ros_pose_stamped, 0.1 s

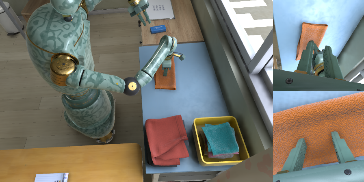R 605 -71 821, -1 -2 -100, -8 -100 2, 48. L 513 139 1012, 46 -30 -84, 88 0 48, 20. Base. Camera 465 -781 1695, -3 55 -83, 100 -3 -6
right_pose: {position: {x: 0.6053, y: -0.0712, z: 0.8206}, orientation: {x: 0.999, y: -0.039, z: -0.004, w: 0.008}}
right_gripper: {position: 0.0476}
left_pose: {position: {x: 0.5129, y: 0.1392, z: 1.0122}, orientation: {x: 0.704, y: 0.650, z: 0.067, w: 0.278}}
left_gripper: {position: 0.0197}
base: {forward: 0.0000, left: 0.0000, turn_left: 0.000}

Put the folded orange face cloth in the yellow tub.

right_pose: {position: {x: 0.6049, y: -0.0712, z: 0.8152}, orientation: {x: 0.999, y: -0.040, z: -0.004, w: 0.007}}
base: {forward: 0.0000, left: -0.0001, turn_left: 0.000}
